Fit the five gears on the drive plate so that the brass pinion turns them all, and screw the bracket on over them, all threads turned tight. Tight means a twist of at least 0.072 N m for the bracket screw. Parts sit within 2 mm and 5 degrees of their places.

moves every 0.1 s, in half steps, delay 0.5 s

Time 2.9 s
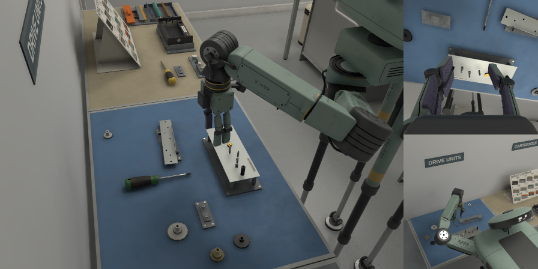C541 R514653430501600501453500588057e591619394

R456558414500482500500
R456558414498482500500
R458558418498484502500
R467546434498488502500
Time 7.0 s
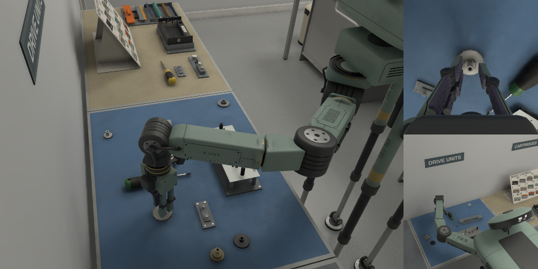C541 R480691400500600500428500569028e570637398

hold
hold
hold
R500490500
R500472500500500500497
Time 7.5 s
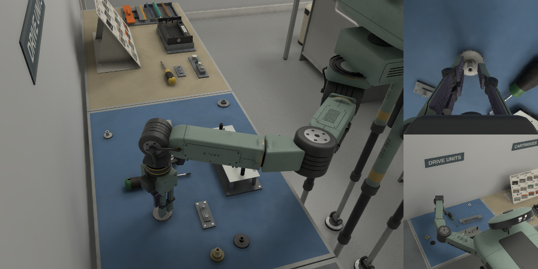C541 R480692400500600500427500569021e570637398

R508456508
R521448523
R542446542
R563448561
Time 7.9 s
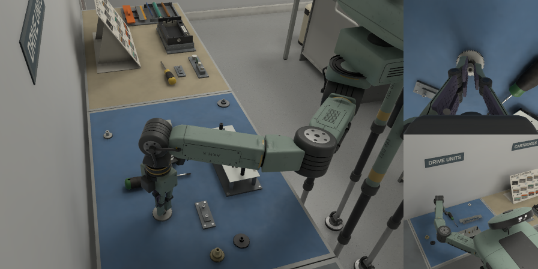C541 R480692400500600500427500569010e570637398

R575452574
R578452578
R578456578
R582460580
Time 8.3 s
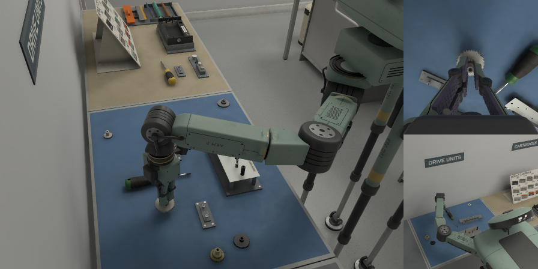C541 R482683403500600500428500569010e571633398

R582468580
R584474584
R584480584
R584482586
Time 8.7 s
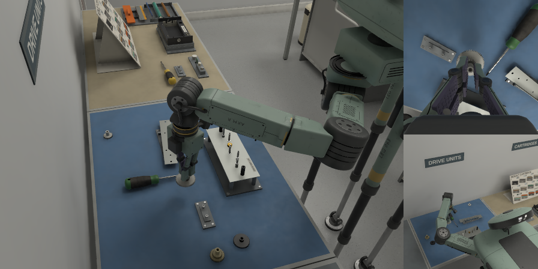C541 R500671420499600499428500569010e585625394

R571490572
R552504553
R531516532
R513520515
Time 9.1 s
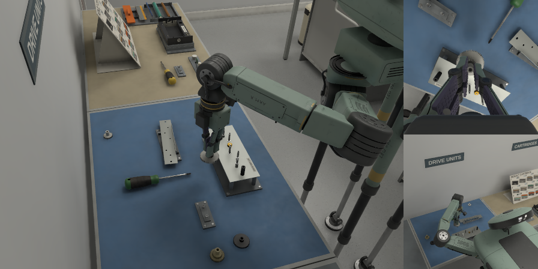C541 R515666435499600499428500569010e592621393

R504516504
hold
hold
hold
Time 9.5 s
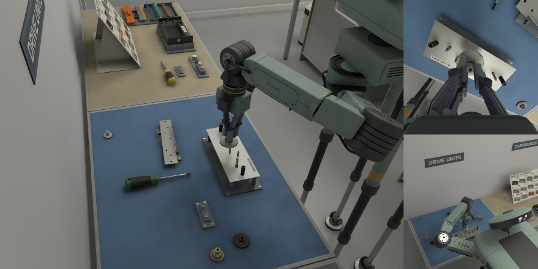C541 R528665448499600499428500569010e598618393

hold
hold
R500506500
R500514500
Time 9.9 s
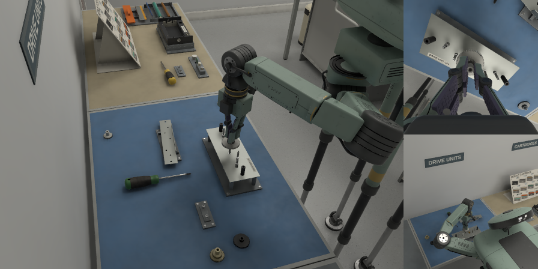C541 R529668449500600500427500569010e598619392

R500524500
R500528500
R500532500
R500534500e502508496
R500528500
R500520500
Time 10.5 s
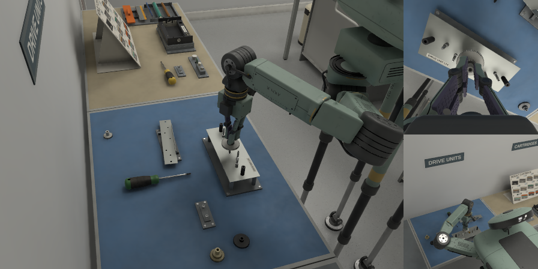C541 R529670449500600500427500569010e598620392

hold
hold
hold
R500502500500500500518
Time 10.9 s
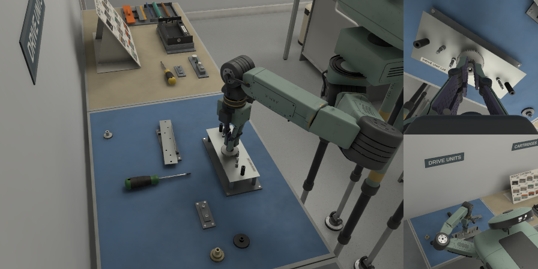C541 R529676449500600500428500569010e598623391

hold
hold
hold
hold
hold
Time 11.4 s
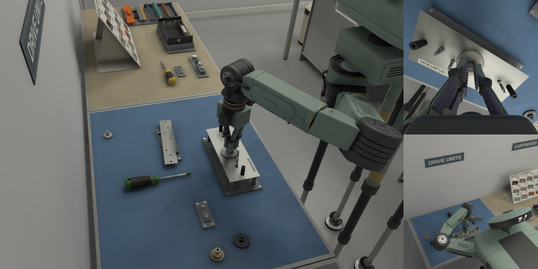C541 R529678449500600500428500569009e598623391

R500490500
R500474500
R499462512500498500500
R500462534500496500500
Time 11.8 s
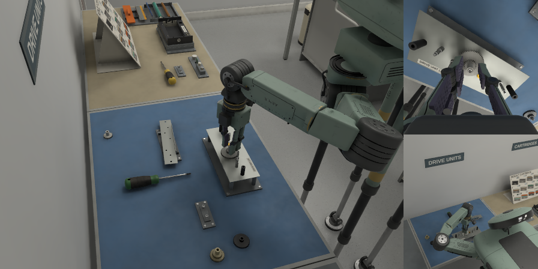C541 R529678449500600500428500569028e598623391

R499474566500492500500
R499490594500488500500
R499500612500486500500e410492534
R500502618500486500500e404496539
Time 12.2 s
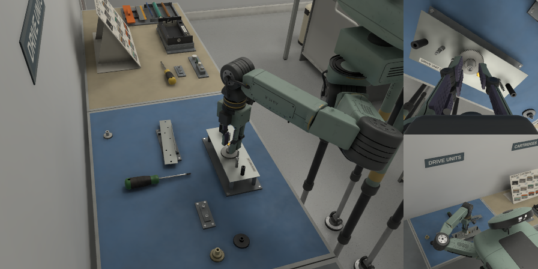C541 R529676449500600500428500569028e598622391

R498504616502488500500e400506545
R500510616502486500500e399506555
R498518616502486500500e401504563
R498526614502486500500e398520571
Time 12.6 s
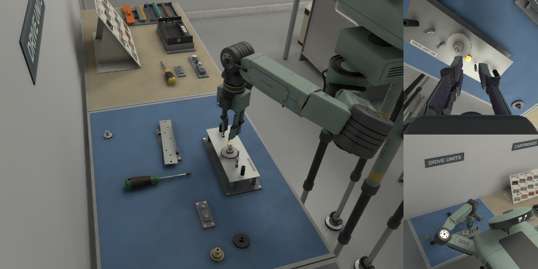C541 R528671461500600500424500565028e590616395

R499528610502486500500e408518576
R501532610502486500500e420504584
R501532612500488500500e428496591
R499530610500488502500e425524592
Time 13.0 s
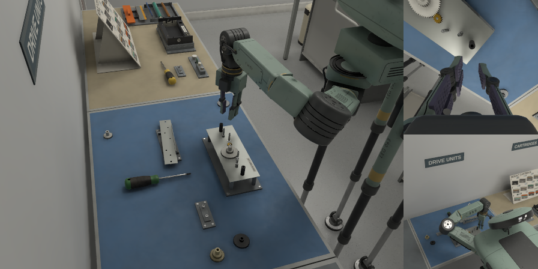C541 R528672485500600500418500557028e569616405

R497528600502488502500e436532585
R498522578502490500500e455524568
R500512546502494500500e478506541
R499506520
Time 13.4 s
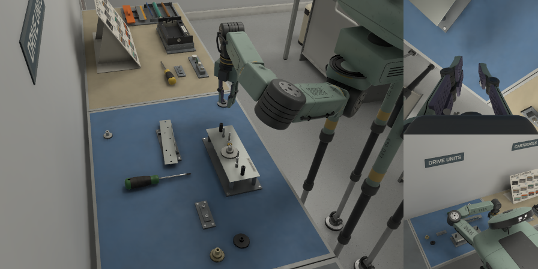C541 R528677509500600500412501548028e550618421

hold
hold
hold
R502520502
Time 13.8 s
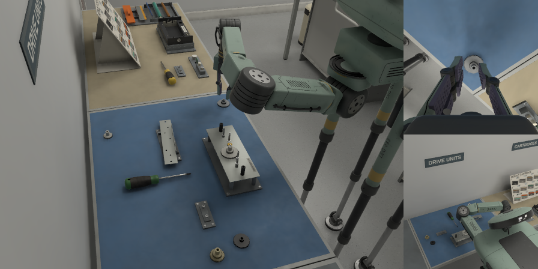C541 R528683529500600499409501541028e537622439

R502542504
R500548504
R500538502
R500520500
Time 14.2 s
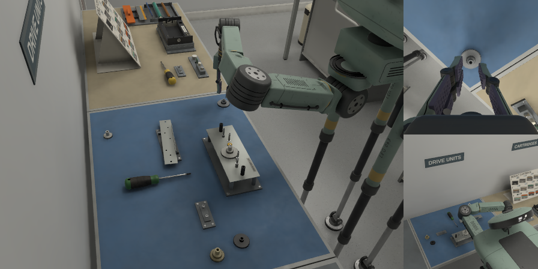C541 R528684531500600500408500540028e536622441

R500508500
hold
hold
R500500500500500500481
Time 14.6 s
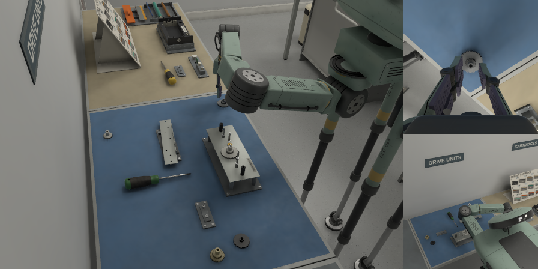C541 R528690532500600500408500540028e534625442

hold
hold
hold
hold
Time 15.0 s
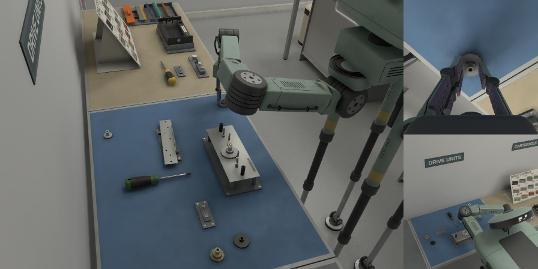C541 R528693532500600500409500540028e534626442

hold
R500496500
R500482500500500500497
R500466498
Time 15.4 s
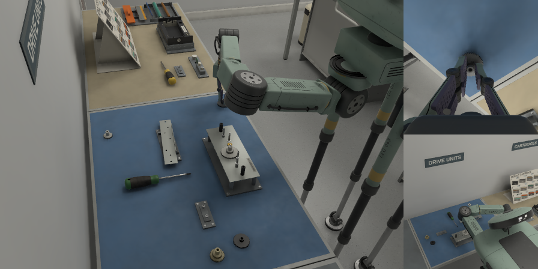C541 R528693532500600500409500540010e534626442

R501454480500498500500
R502450458500496500500
R505452428500494500500
R507458406500492500500
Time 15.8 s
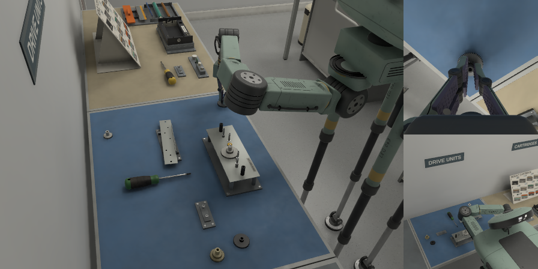C541 R528693532500600500409500540009e534626442

R507460390500490500500
R507462390498490500500
R507462388498490498500
R507462392498492498500
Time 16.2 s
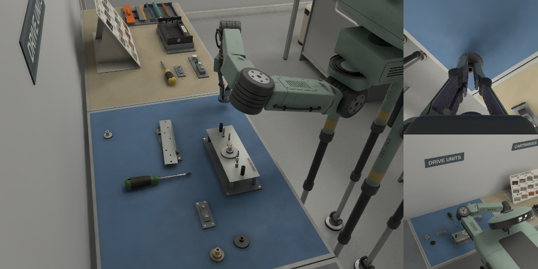C541 R528683526500600500408500539009e537622438

R507466392500492500500
R507470388498490500500
R508478386498490498500
R508486384498490498500e601506445
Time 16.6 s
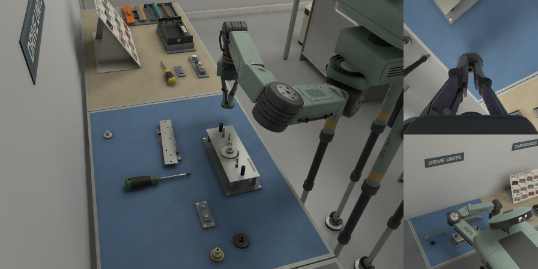C541 R530675504499600500405499532009e551620419

R508492386500490500500e610496453
R508492384498490500500e602504461
R508492386498492500500e597498473
R505494390498492500500e595488483
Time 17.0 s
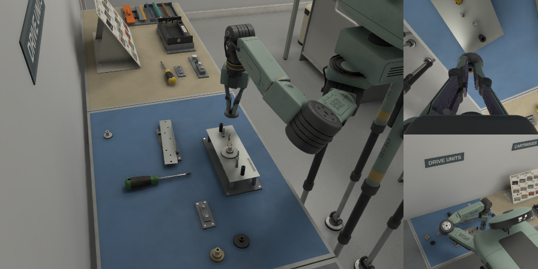C541 R532668481499600500403499526009e568622403

R506504418498492500500e569496489
R503514446e538510492
R501522476
R500518492
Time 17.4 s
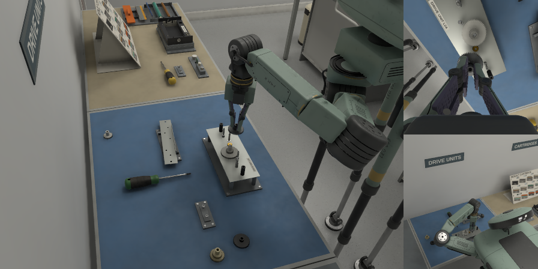C541 R533666457500600501402500519009e590624392

R500510500
hold
hold
R500500502
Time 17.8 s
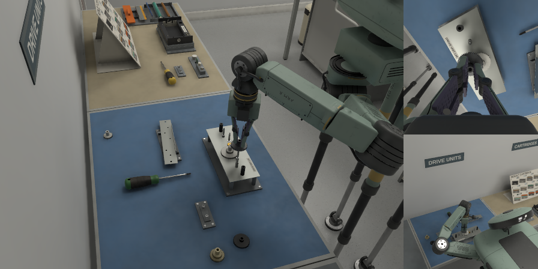C541 R534667442500600500401500515009e605624389

R500502502
R500506500
R500512500
R500518500
R500522500
